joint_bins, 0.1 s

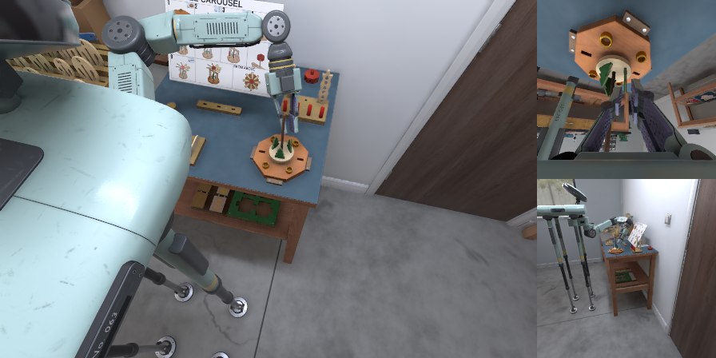R joints -32 106 82 107 37 83 -105, 524 -261 962, -51 -29 -81, 49 -87 0, 14. Torso joints 610. Base. Camera 11 -328 1541, 50 12 -86, 24 -97 0

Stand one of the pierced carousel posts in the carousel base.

135 129 128 117 130 139 138 49 128 128 128 128
